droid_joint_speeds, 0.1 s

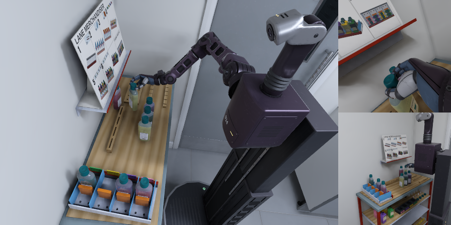R joints 14 86 -63 97 110 35 55, 461 -434 210, 77 54 -35, 57 -82 -1, 29, tips 13 17 104, 20 58 105, 5 58 106, -8 36 47, -18 35 43. Torso joints 855. Base. Camera 447 432 954, -15 -66 -73, -99 10 12

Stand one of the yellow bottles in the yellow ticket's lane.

[0.09, -0.09, 0.08, 0.08, -0.63, -0.34, 0.30, 0.83, 0.000, 0.000, 0.000, 0.000, 0.000, 0.000, 0.000, 0.000, 0.000, 0.000, 0.000, 0.000, 0.000, 0.000, 0.000, 0.000, 0.000, 0.000, 0.00]
